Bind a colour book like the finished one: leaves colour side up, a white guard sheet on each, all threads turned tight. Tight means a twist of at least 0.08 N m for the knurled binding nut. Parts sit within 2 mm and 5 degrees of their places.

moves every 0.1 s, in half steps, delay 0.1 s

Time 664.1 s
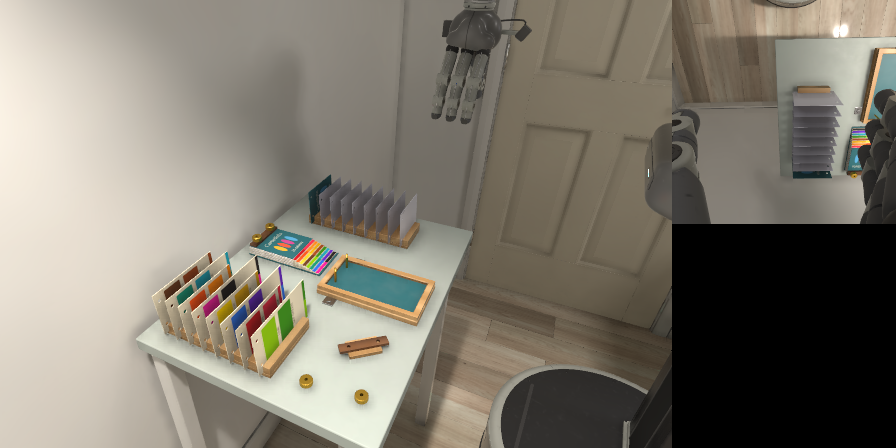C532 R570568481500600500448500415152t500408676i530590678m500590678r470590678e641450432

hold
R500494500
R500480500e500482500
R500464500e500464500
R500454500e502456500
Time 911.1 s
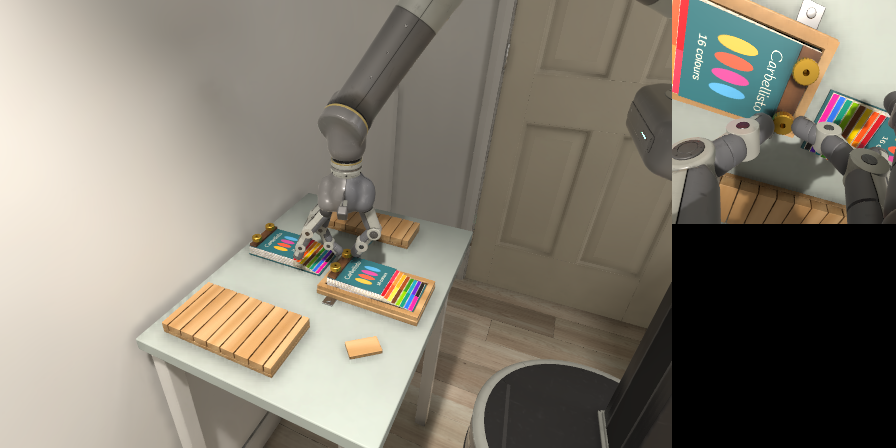C532 R506633438500600500404500527015t500478675i530597675m500517678r470597675e565487420

R500500500500612502500
R502500500500612502500
R502500500500612500500
R500500500500612500500e499526444
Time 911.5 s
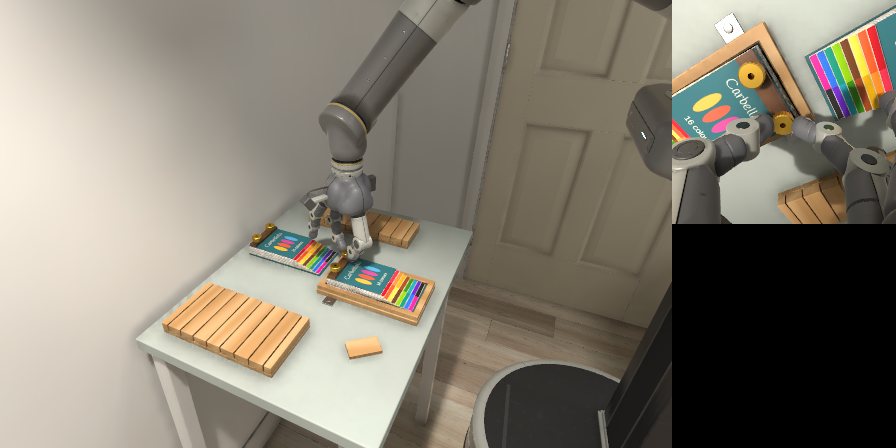C532 R506633438500600500468500595016t500479675i530594676m500517678r470595676e564490407

R500500500500612500500
R500500500502612500500
R500500500502612500500
R500500500500612500500
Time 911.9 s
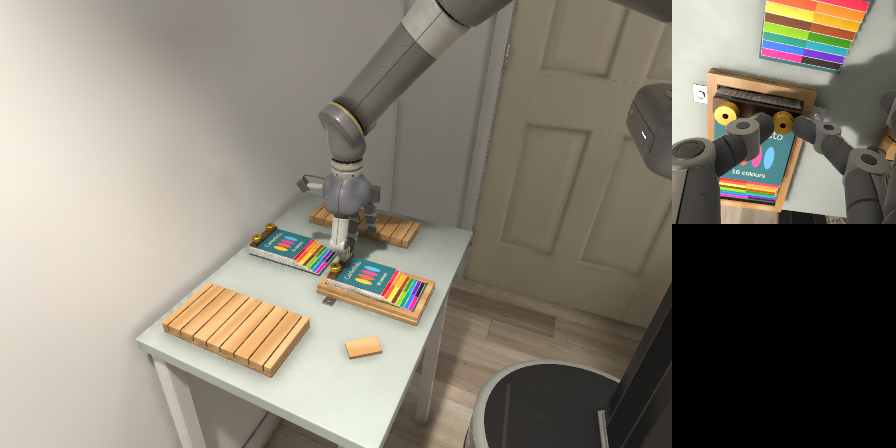C532 R506633438500600500552500585015t500479675i530594676m500517678r470595676e564497395

R500500500500612502500
R500500500502612500500
R502500500502608500500
R502500500500608500500
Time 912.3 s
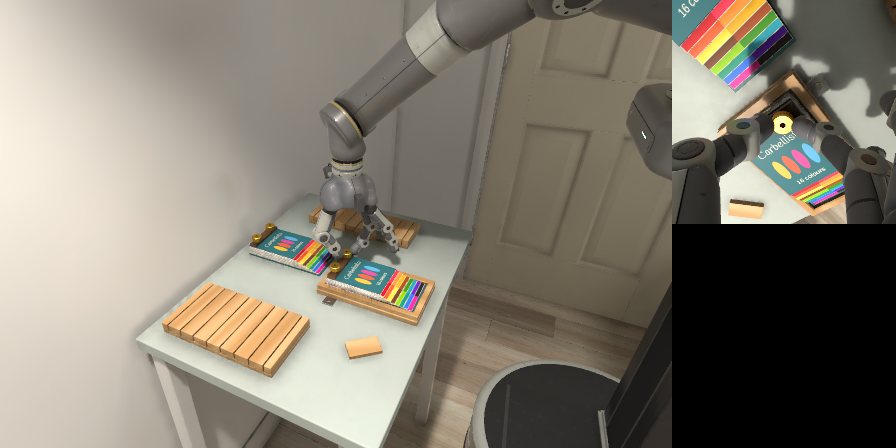C532 R506633438500600500599500516015t500479675i530594676m500517678r470595676e565504387

R500500500500608500500
R500500500500606500500
R500500500500604500500e509540467
R500500500500602500500
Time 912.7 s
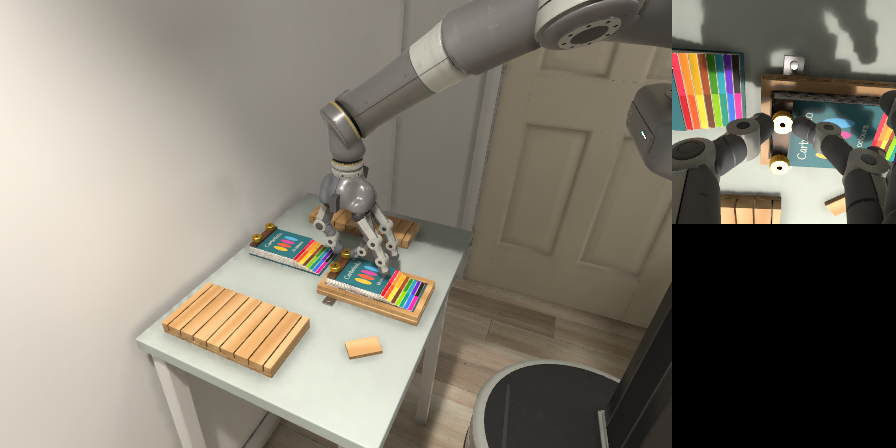C532 R506633438500600500579500439015t500479675i530594676m500517678r470595676e567512380

R500500500500574500500
R500500500500532500500
hold
R502500500500500500500
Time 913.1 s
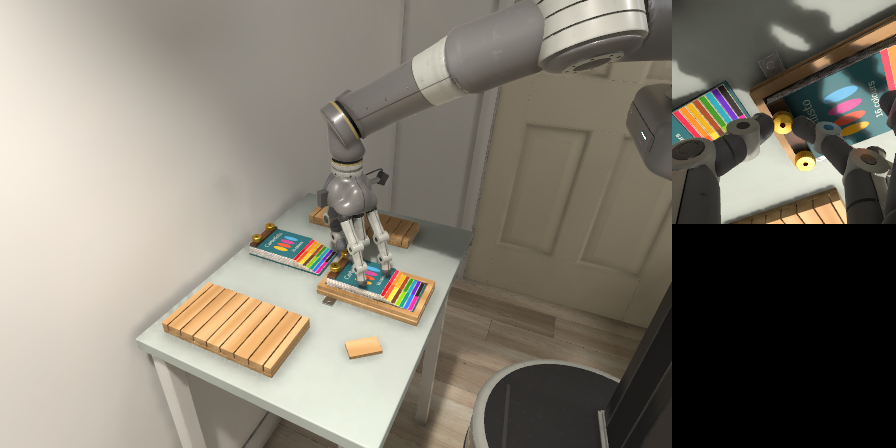C532 R506633438500600500554500416015t500479675i530594676m500517678r470595676e567516378

Rr500499500
R500498500t500504499m500494498
R500494500500498500500t500499500m500501500r500501500
R500492500500470500500t500498500m500502500r500501500
R502494500500428500500t500497500m500503500
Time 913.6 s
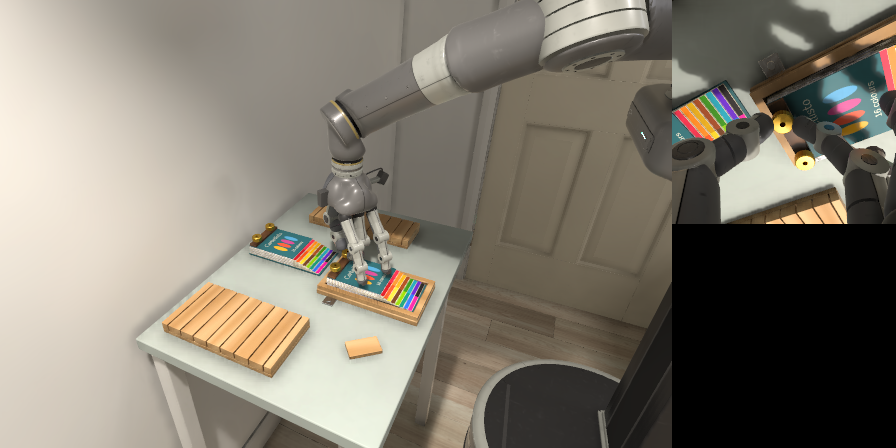C532 R506632438500600500562500421018t500478675i530594676m500519678r470596676e567514378

R502498502500402500500
R500500502500394500500t500499500i500513494m500504500r500513493
R500500502500392500500i500520489r500517491
R500500502500392500500t500499500i500517490r500517490
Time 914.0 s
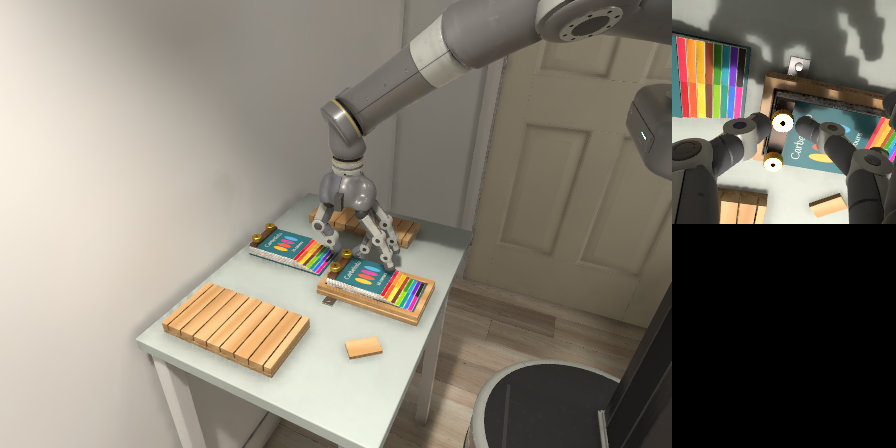C532 R506632438500600500599500489023t500476675i530604671m500522678r470605671e566505384

R500500502500392500500i500515490r500516489e495470531
R500498500500390500500i500511492r500512490
R500498500500388500500i500509493r500509492
R500500502500388500500i500506495r500505495
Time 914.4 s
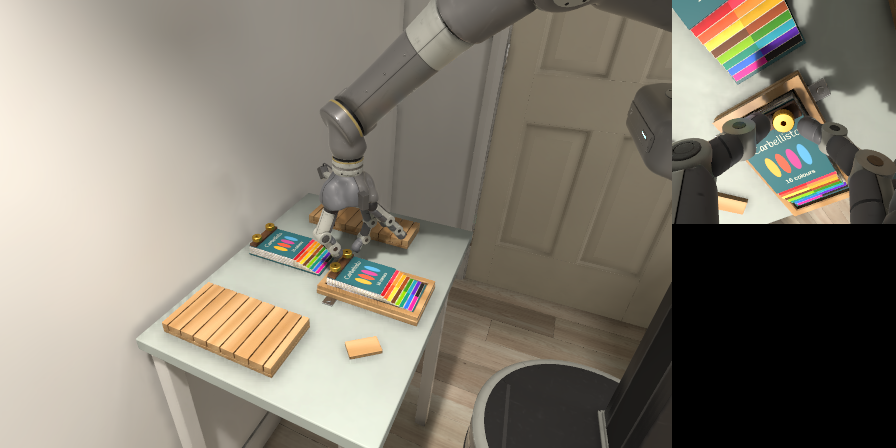C532 R506632438500600500574500567025t500475675i530620661m500523678r470621660e565498392

R500500502500388500500i500504497
R500498500500388500500i500503498r500502499
R500498500500390498500
R500500500500390498500
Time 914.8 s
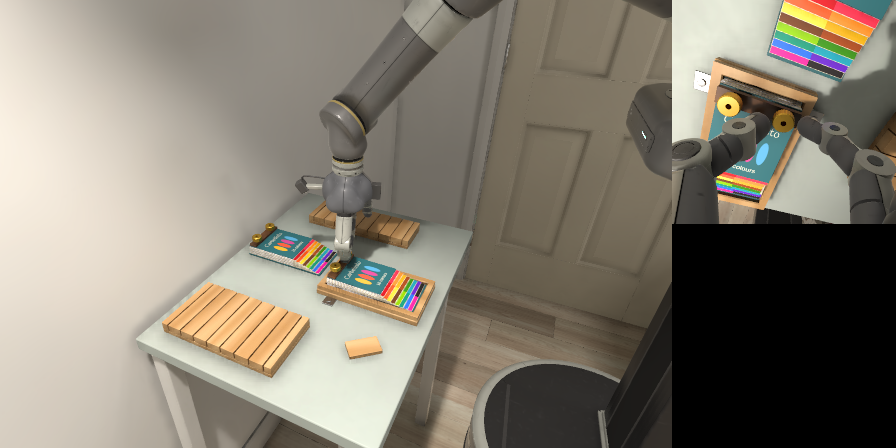C532 R506632438500600500497500600025t500475675i530625657m500523678r470625656e564492403

R498500500500388500500
R500500500498388500500
R500500500498388500500
R500500500500388500500e502488540
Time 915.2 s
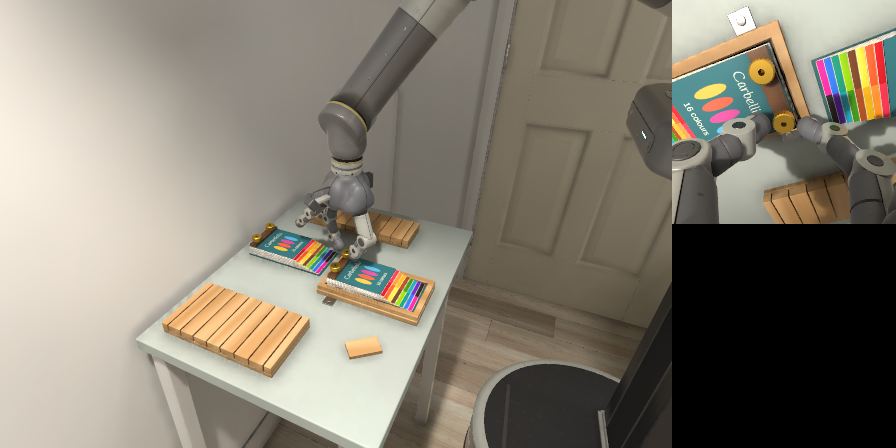C532 R506632438500600500421500562025t500475675i530625657m500523678r470625657e565487414

R500500500500388500500
R500498498500390500500
R500498500500390500500
R502500500500388498500
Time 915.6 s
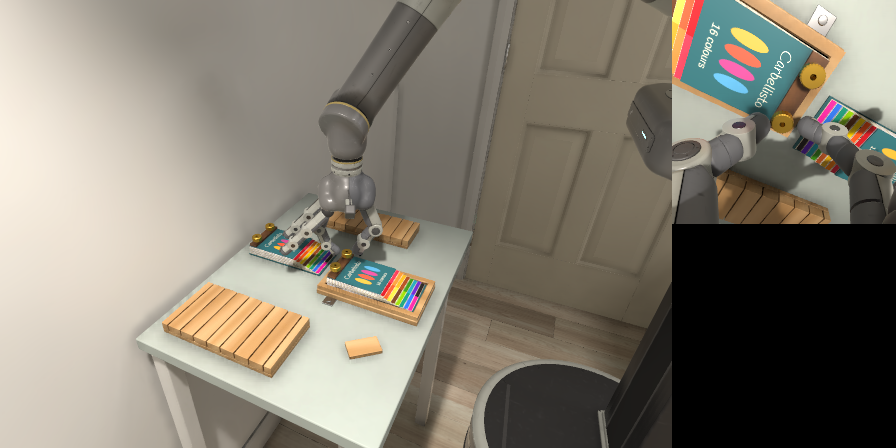C532 R505632438500600500402500480025t500475675i530625657m500523678r470625657e565485424

R502500500500388498500
R500500500500390500500
R500500500500390500500
R502500500500388500500
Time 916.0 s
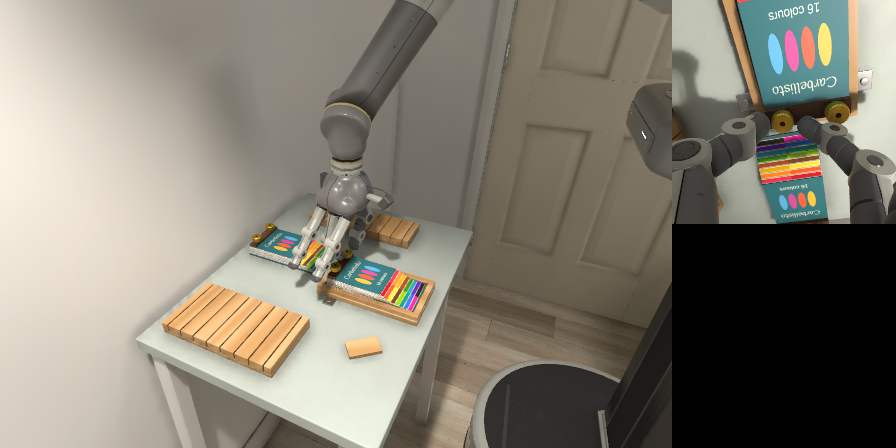C532 R506632438500600500452500412025t500475675i530625657m500523678r470625657e566485434

R502500500500388500500
R502500500500388500500e505506538
R502500500500388498500
R500500500500390498500
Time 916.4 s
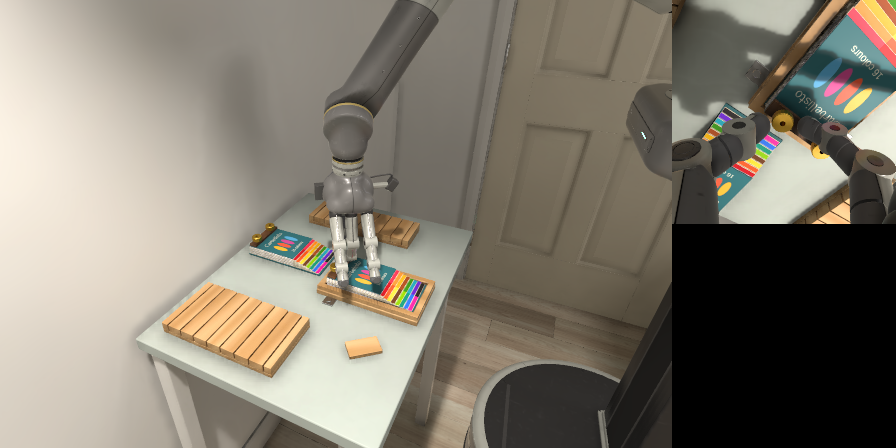C532 R506632438500600501537500407025t500475675i530625657m500523678r470625657e568486443

R500500502498390500500
R502500502498388500500
R500500502500406500500
R500500500500450500500
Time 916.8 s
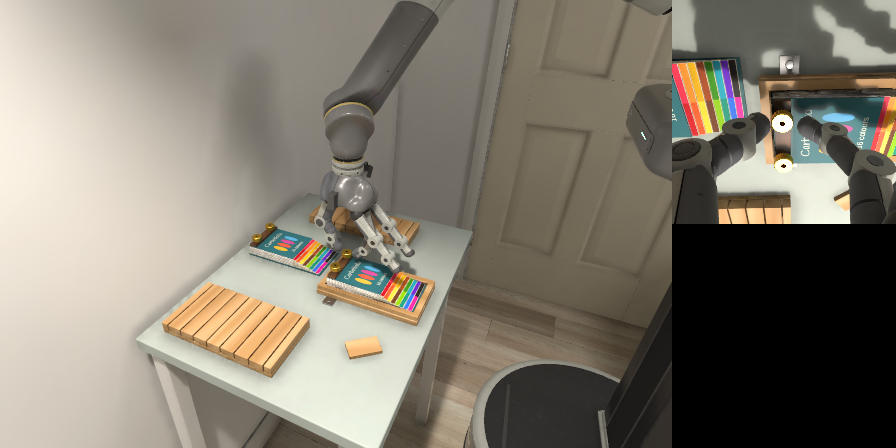C532 R506632438500600500593500462025t500475675i530625657m500523678r470625657e569488452

hold
hold
R500500500
R500502500t500504500m500495500
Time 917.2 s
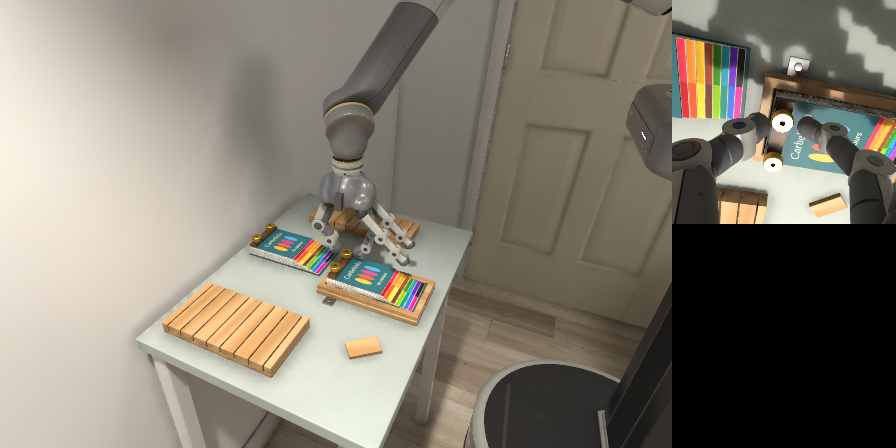C532 R506632438500600500595500468025t500475675i530625657m500523678r470625657e569488452

R500506500
R500506500t500504500m500495500
R500504500500502500500t500499500m500499500
R500502500500520500500t500502499i500499501m500495498r500499501
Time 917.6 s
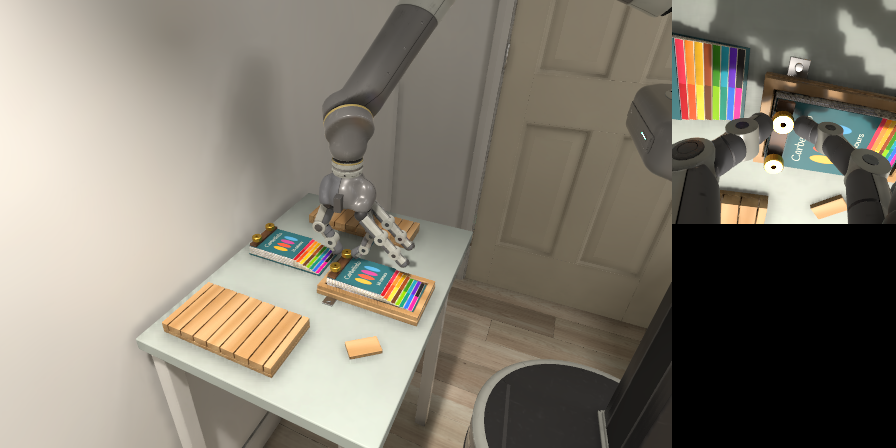C532 R506633438500600500594500467018t500478676i530625657m500519678r470625657e569489452

R500502500500562500500t500505498i500495504m500490496r500496504e494492472
R500500498500598500500t500508497i500491507m500487495r500491507
R500500498500610500500i500492507r500491507
R500500500500612500500t500508498i500492506r500492506
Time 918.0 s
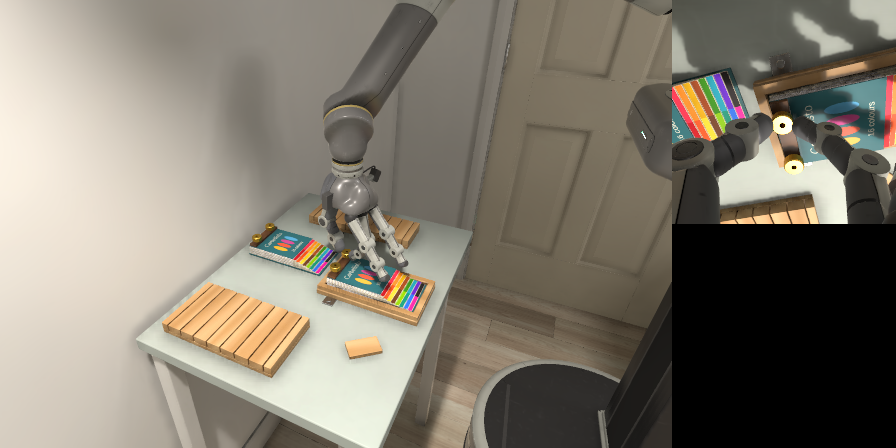C532 R506633438500600500556500417016t500478675i530617663m500517677r470617663e568487445

R500500500500612500500i500492506r500492506
R500500500502612500500i500492506r500492505
R500500500500612500500i500492505r500492505
R500500500500612500500r500492505
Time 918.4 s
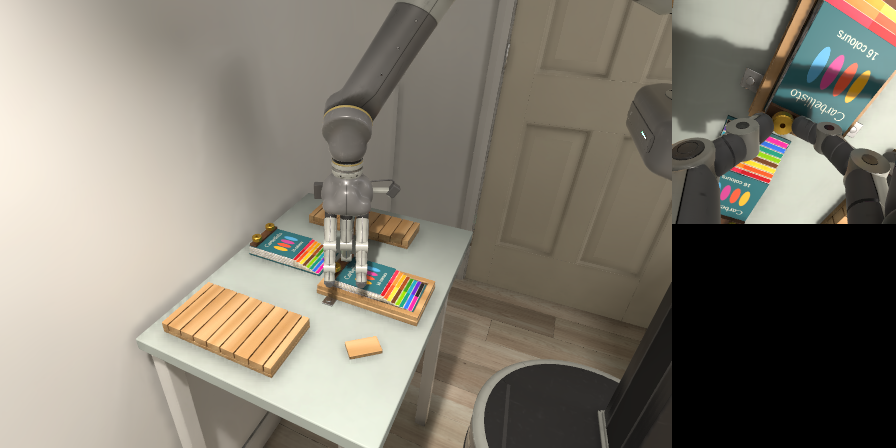C532 R506633438500600500473500404016t500478675i530609670m500518677r470608670e566486436

R500500500500612500500i500497502r500492505
R500500500500612500500i500496502r500492504
R500500502500612500500e496502450
R500500502500612500500i500498501
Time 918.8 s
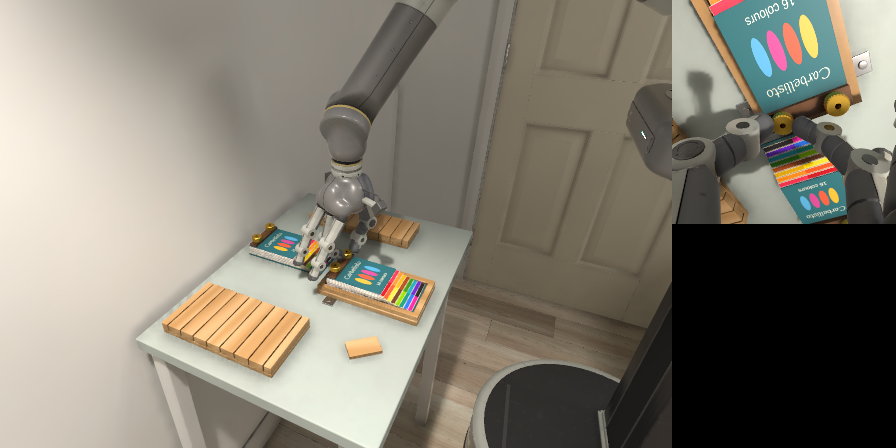C532 R506633438500600500409500459016t500478675i530602673m500518678r470598675e565486426

R500500500500612500500i500497501r500496501
R500500500500612500500
R500500500500612500500
R502500500500610500500i500496502
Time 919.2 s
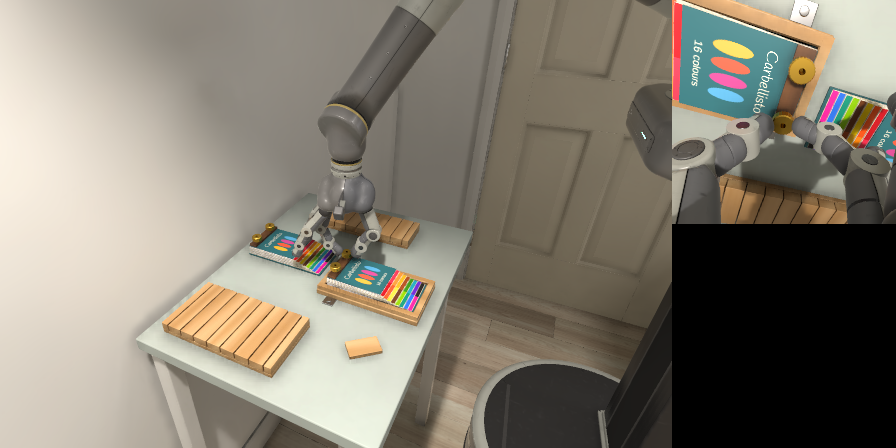C532 R506633438500600500406500534016t500478675i530600674m500518677r470595676e564487419

R502500500500610500500i500495502
R502500500502612500500
R500500500502612500500
R500500500500612502500e501524446
